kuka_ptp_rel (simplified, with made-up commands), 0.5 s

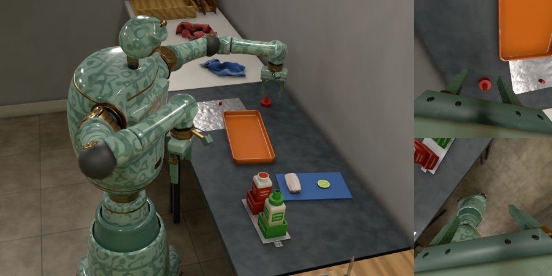R joints 136 60 -104 132 -100 114 -147, 333 -239 1126, 0 0 -100, 0 -100 0, 110. L joints 70 75 -61 69 119 -109 -59, 447 606 951, 0 -1 -100, -100 -9 0, 67. Torso joints 322. Base. Camera 739 -1333 2053, -24 78 -57, 95 31 4

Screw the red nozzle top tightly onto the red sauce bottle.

R: PTP_REL {A1 0.03, A2 0.09, A3 0.00, A4 0.06, A5 -0.01, A6 0.02, A7 -0.03}
L: PTP_REL {A1 -2.88, A2 -2.35, A3 0.28, A4 -17.67, A5 -2.60, A6 6.85, A7 4.02}
